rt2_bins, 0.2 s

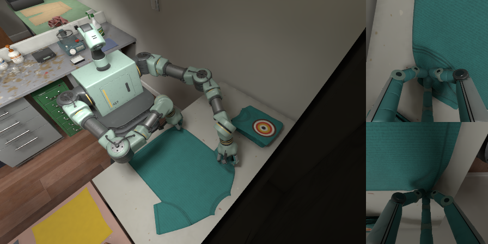R 361 170 35, 0 32 -95, -87 47 16, 0, tips 0 -12 146, 3 3 148, -6 1 149. L 707 196 14, 28 0 -96, -48 -86 -14, 4, tips 0 13 141, 7 -3 139, -8 -3 139. Base. Camera 896 -237 901, -48 39 -78, 69 72 -6

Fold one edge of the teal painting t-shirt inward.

0 128 128 128 128 128 128 164 128 128 128 128 128 128 128 128 128 127 127 128 128 128 128 255 128 128 128 127 128 128 128 128 128 128 128 128
